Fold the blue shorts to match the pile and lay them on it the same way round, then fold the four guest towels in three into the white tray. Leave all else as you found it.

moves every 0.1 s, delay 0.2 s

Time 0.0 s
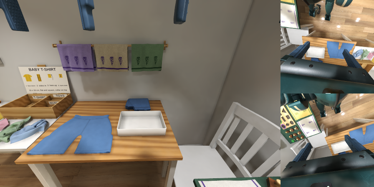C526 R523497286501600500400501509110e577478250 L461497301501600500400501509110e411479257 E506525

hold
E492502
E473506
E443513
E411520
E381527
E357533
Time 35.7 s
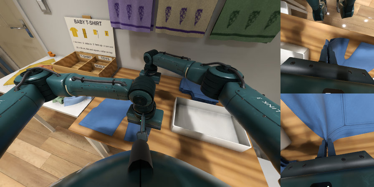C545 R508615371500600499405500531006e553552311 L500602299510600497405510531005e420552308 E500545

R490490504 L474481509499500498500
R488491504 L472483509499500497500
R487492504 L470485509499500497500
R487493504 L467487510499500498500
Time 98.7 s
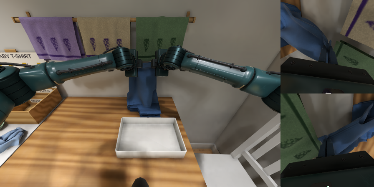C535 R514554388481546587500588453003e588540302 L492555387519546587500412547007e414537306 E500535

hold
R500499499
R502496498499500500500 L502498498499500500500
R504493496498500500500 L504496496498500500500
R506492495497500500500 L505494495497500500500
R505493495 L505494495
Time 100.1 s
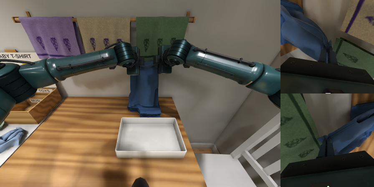C535 R516551385481549585500587450003e590538301 L494553386520549585500413550007e415535306 E500535

hold
hold
hold
hold
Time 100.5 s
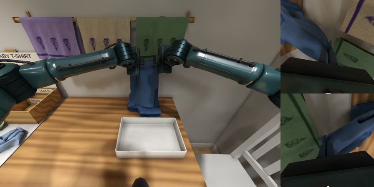C535 R516551385481549585500587450003e590538301 L494553386520549585500413550007e415535306 E500535

R500500501 L500500500
R501504504501500500500 L501503503
R502508507502500500500 L502506507501500500500
R504511509502500500500 L504509510502500500500
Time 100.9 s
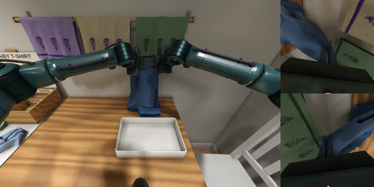C535 R516551386481549585500587450003e590538301 L494553386520549585500413550007e416535306 E500535

R504511511502500500500 L504510511503500500500
R504512512502500500500 L504511512503500500500
R503513513503500500500 L503512513503500500500
R504516514503500500500 L503513514503500500500
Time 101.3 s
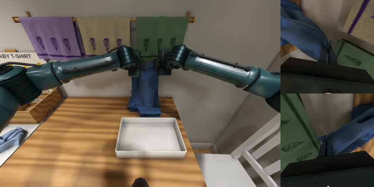C535 R517555390481546587500588453003e590541302 L495557390520546587500412547007e418538307 E500535

R504516515504500500500 L504515515503500500500
R505518517504500500500 L505517517504500500500
R505518518504500500500 L504518519504500500500
R504519519504500500500e493511503 L504518519504500500500
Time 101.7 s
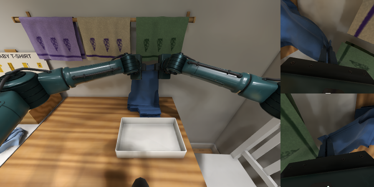C535 R519562396481542589500590457003e589546302 L497563396519542588500410543007e422543309 E500535

R503519519504500500500e491510504 L503518519504500500500
R503519518504501500500e492510503 L503518518504500500500
R503519518504500500500e490514503 L502519518504500500500e513512502
R502518519504500500500e489514503 L502519518504500500500
